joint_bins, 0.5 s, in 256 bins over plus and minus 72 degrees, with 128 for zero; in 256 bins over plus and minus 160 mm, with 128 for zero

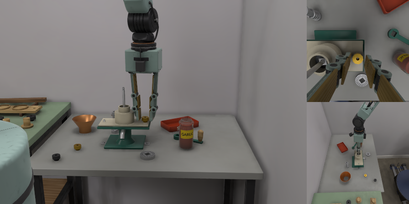R joints 64 53 98 0 29 169, 385 -735 124, 0 0 -100, -80 -60 0, 37. Torso joints 150. Base. Camera -550 45 512, 72 -64 -27, -66 -75 -1

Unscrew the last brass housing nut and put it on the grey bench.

128 128 128 128 127 128 0 128 128 128 128
